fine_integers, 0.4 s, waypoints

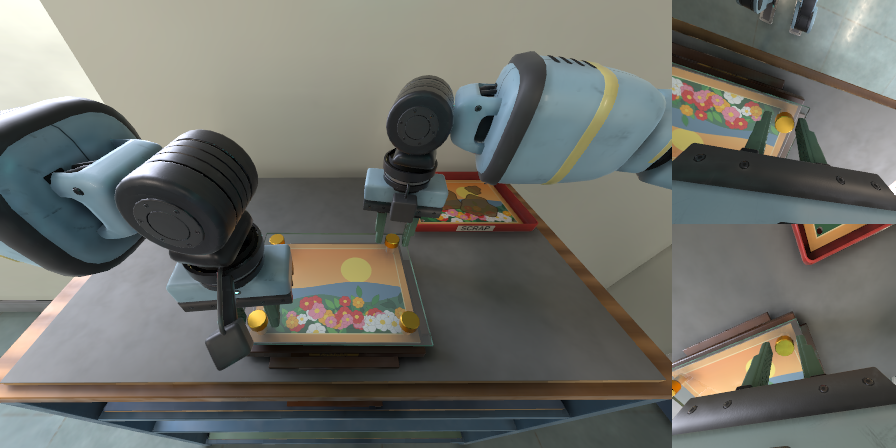R 511 -100 83, 1 -1 -100, -18 -98 1, 35. L 366 105 79, 0 2 -100, -10 100 2, 34. Base. Head 0 44. Camera 221 0 394, 72 0 -69, 0 -100 0
51133,-10036,8259,31226,-2831,162,3450,36585,10496,7942,-1511,31353,281,3427,0,0,0,-12,7683

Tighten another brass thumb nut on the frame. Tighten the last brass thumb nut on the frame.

51080,-10056,8235,28993,11842,4,3450,36624,10529,7977,-15642,27135,263,3426,-20,33,1,-35,7684
